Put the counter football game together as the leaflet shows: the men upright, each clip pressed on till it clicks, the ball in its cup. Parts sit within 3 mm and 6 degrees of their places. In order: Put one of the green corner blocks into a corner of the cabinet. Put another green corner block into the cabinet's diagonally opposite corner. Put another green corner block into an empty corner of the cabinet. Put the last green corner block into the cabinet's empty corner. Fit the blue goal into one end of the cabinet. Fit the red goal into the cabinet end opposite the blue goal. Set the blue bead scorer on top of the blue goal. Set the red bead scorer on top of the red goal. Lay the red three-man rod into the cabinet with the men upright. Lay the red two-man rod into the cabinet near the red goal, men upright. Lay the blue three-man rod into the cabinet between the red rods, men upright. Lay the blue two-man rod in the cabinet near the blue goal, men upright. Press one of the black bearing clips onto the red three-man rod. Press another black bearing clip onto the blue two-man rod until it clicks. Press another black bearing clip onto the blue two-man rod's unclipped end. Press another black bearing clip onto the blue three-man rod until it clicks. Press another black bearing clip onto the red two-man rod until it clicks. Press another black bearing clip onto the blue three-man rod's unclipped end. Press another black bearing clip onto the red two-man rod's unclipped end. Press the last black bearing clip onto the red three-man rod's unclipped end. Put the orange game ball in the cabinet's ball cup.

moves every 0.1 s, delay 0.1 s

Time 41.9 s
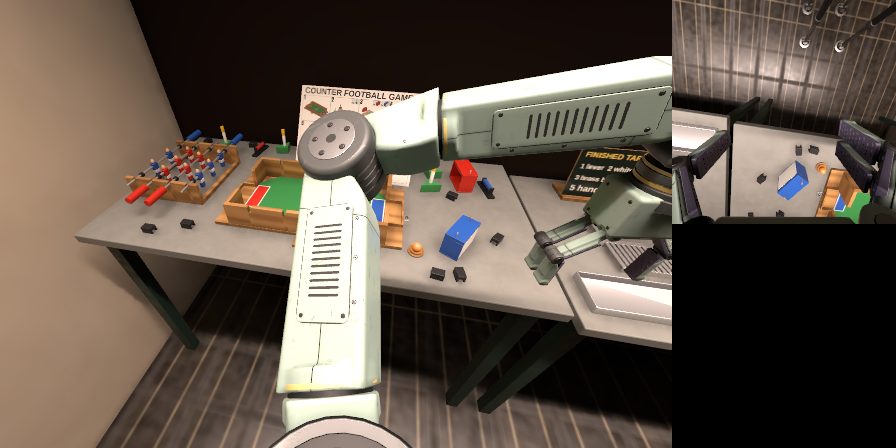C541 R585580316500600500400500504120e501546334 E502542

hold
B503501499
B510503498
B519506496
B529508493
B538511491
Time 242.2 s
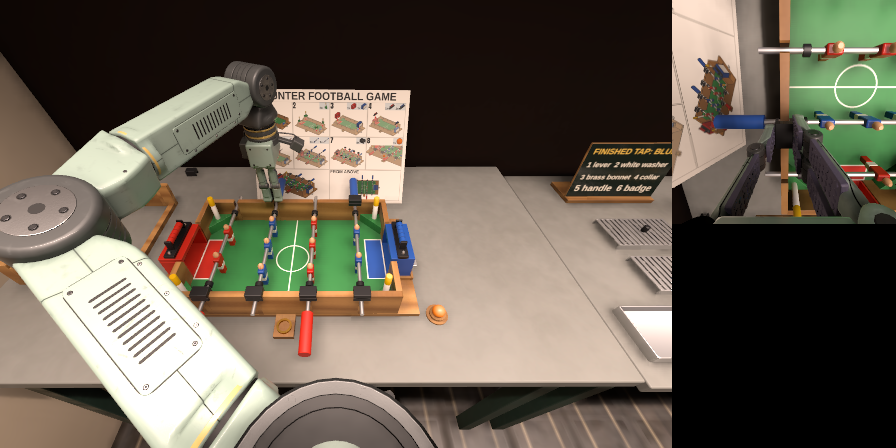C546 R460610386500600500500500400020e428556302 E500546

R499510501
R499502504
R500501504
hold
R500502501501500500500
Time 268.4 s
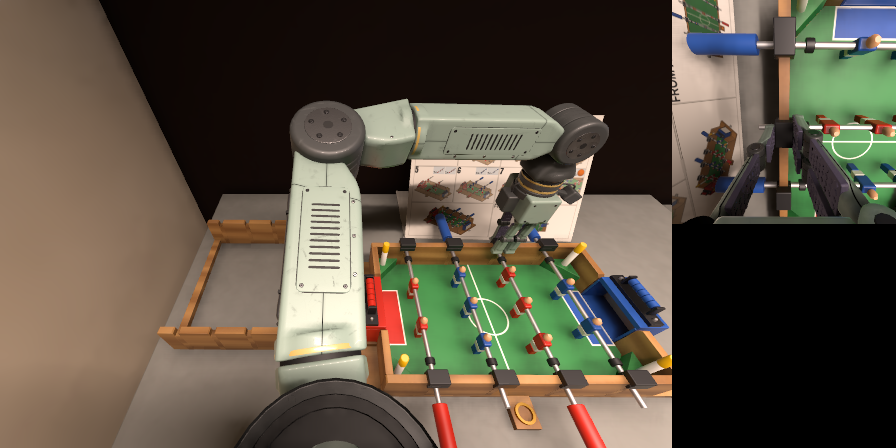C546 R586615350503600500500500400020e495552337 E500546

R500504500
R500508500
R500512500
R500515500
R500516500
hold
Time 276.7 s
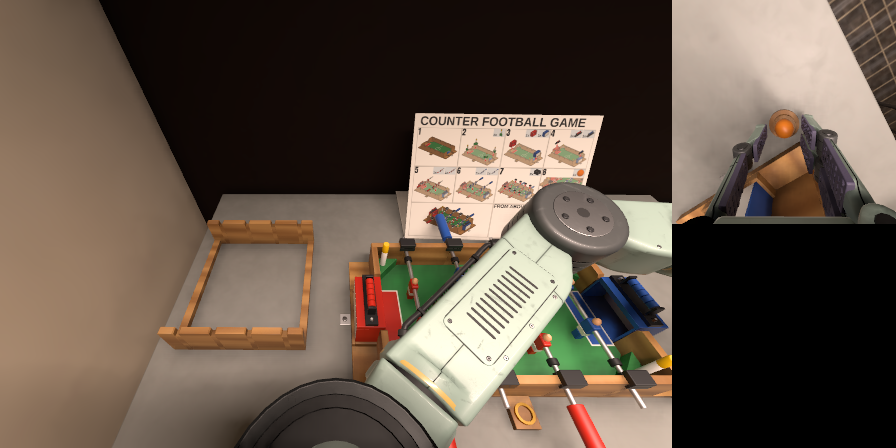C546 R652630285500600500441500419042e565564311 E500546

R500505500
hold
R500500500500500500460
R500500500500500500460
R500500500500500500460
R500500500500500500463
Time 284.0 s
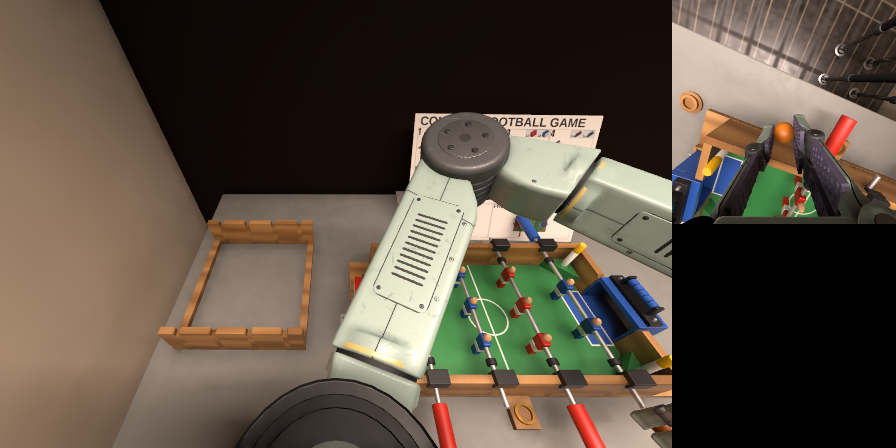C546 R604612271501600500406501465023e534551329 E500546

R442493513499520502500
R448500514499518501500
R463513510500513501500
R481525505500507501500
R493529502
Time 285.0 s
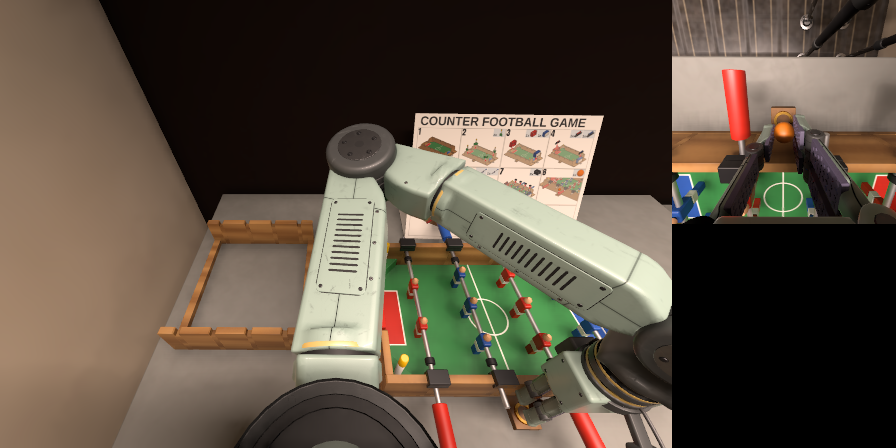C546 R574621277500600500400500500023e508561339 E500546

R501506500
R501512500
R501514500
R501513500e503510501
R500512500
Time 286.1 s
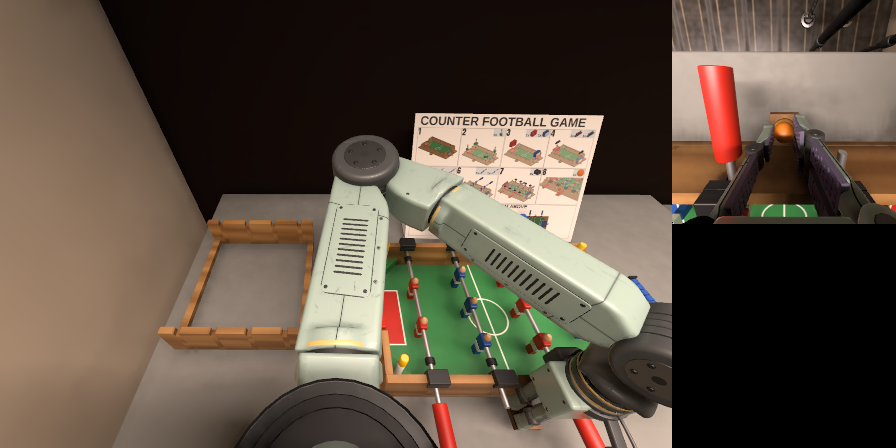C546 R574629277500600500400500500023e509565340 E500546

hold
hold
hold
hold
hold
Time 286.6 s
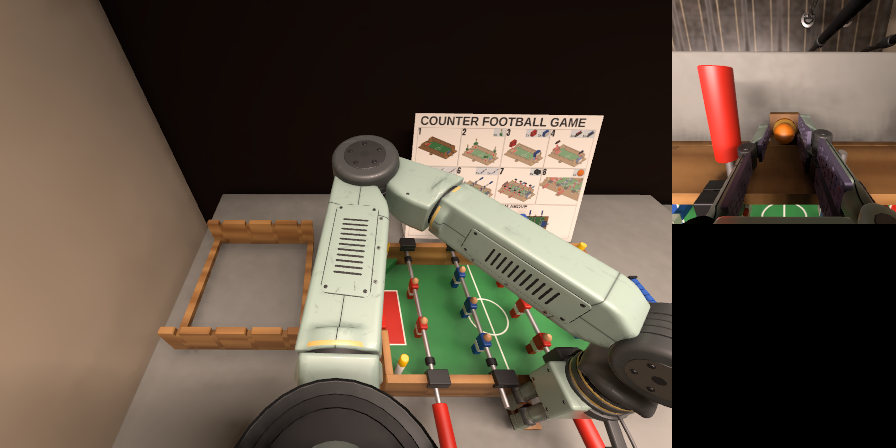C546 R574629277500600500400500500035e509565340 E500546

hold
hold
R500488500
R500473500500500500503
R500458500
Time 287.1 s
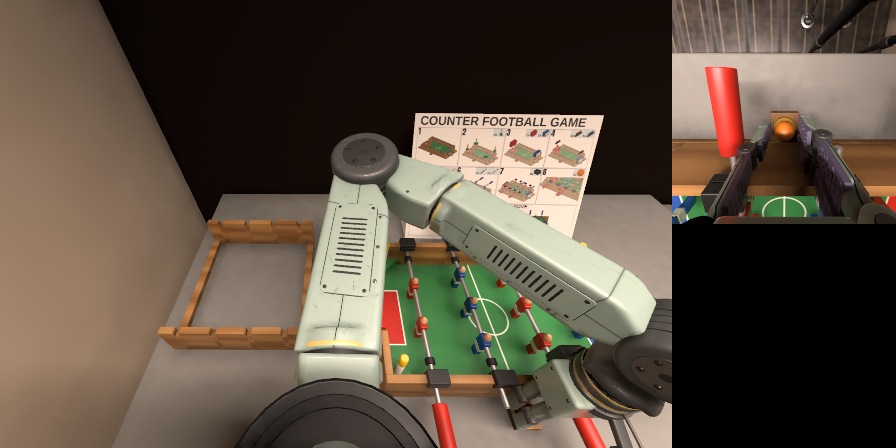C546 R574626277500600500400500500035e509564340 E500546

R500448500500500500520
R500440500
R500440500500500501531
R500440501
R500445500500500501523
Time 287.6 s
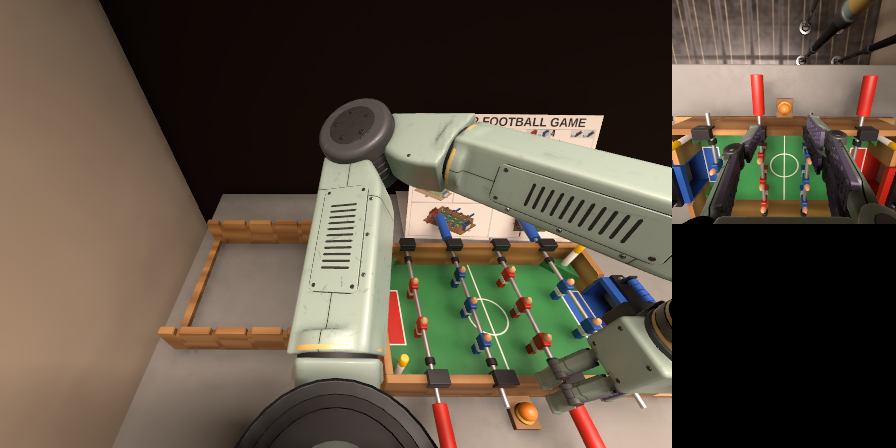C546 R574596277500600500400500500061e508551337 E500546

R500456500
R500470500
R500486500500500500500
R500496500
hold
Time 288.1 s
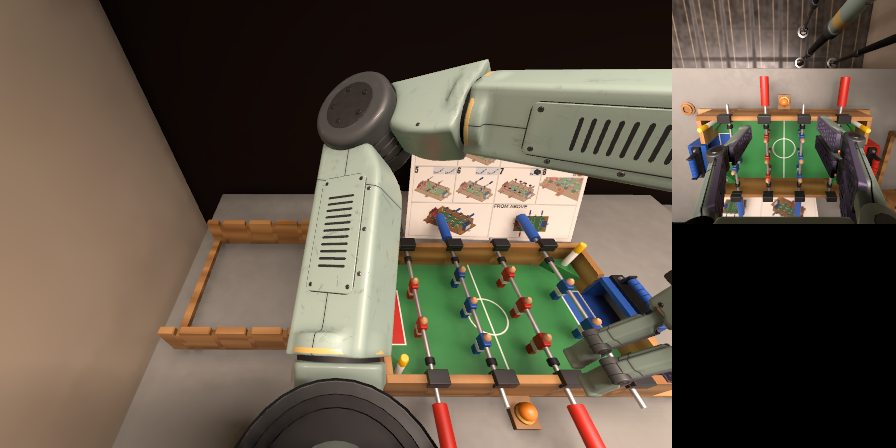C546 R574579277500600500400500500080e508543333 E500546

hold
hold
hold
hold
hold
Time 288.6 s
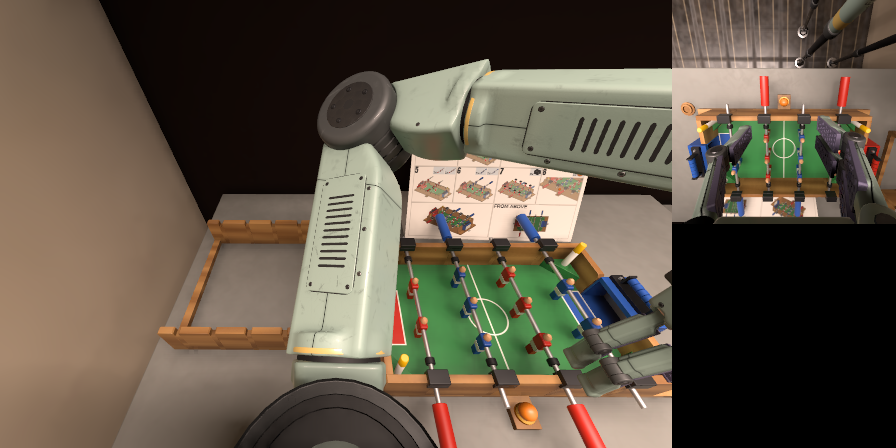C546 R574579277500600500400500500080e508543333 E500546

hold
hold
hold
hold
hold
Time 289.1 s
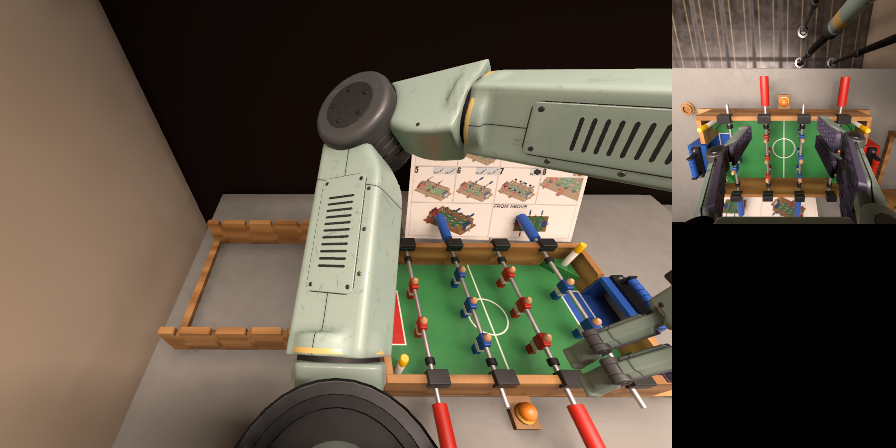C546 R574579277500600500400500500080e508543333 E500546

done
